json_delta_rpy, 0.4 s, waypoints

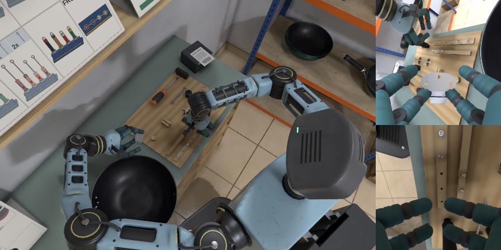R 433 -58 98, 2 -14 -99, 95 30 -2, 12, tips 19 -14 109, 19 14 110, -19 14 109, -19 -14 109. L 498 190 180, -12 -85 -52, -43 52 -74, 53, tips 18 34 131, 19 -35 131, -19 -18 134, -19 18 134. Base. Camera 105 348 1090, 32 -34 -88, -60 -80 9

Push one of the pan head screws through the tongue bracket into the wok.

{"right": {"position": {"x": -5.8, "y": 36.6, "z": -37.3}, "rotation": {"roll": 0.1, "pitch": -1.4, "yaw": 0.6}, "thumb": {"thumb_x": 0.0, "thumb_y": 0.0, "thumb_z": 0.1}, "index": {"index_x": 0.0, "index_y": 0.7, "index_z": 0.0}, "middle": {"middle_x": 0.0, "middle_y": 0.1, "middle_z": -0.2}, "ring": {"ring_x": 0.0, "ring_y": 0.0, "ring_z": 0.1}}, "left": {"position": {"x": -34.2, "y": 101.0, "z": 12.2}, "rotation": {"roll": 9.2, "pitch": -27.2, "yaw": -35.0}, "thumb": {"thumb_x": 0.0, "thumb_y": 0.1, "thumb_z": 0.0}, "index": {"index_x": 0.0, "index_y": 0.9, "index_z": -0.4}, "middle": {"middle_x": 0.0, "middle_y": 13.2, "middle_z": -4.1}, "ring": {"ring_x": 0.0, "ring_y": -13.9, "ring_z": -4.3}}, "base": {"forward": 0.0, "left": -0.1, "turn_left": 0.0}}
